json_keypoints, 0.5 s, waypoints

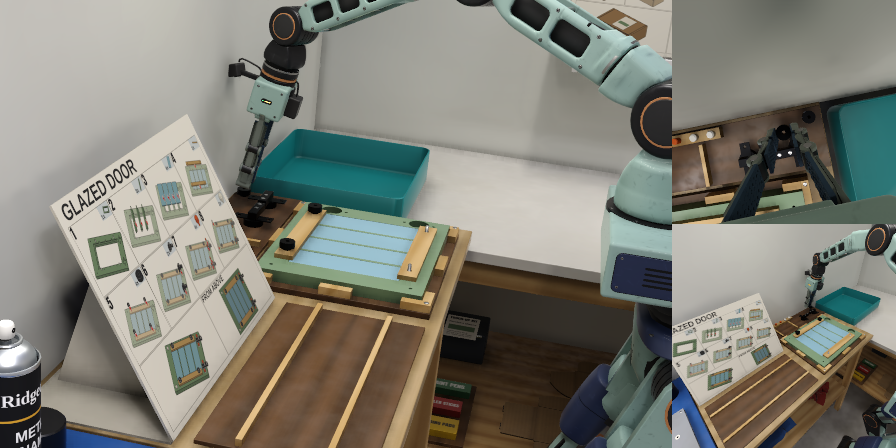R 716 -210 908, 23 1 -97, 6 -100 0, 24. Base. Camera 198 1592 1534, 18 -92 -35, -97 -22 9
{"arm": {"points": [688.6, -211.0, 1025.1, 714.7, -188.1, 908.2, 717.3, -231.7, 908.4]}, "base": [0.0, 0.0, 0.000]}

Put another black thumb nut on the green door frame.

{"arm": {"points": [564.4, -204.8, 1042.8, 575.0, -174.7, 925.7, 596.8, -203.6, 925.9]}}
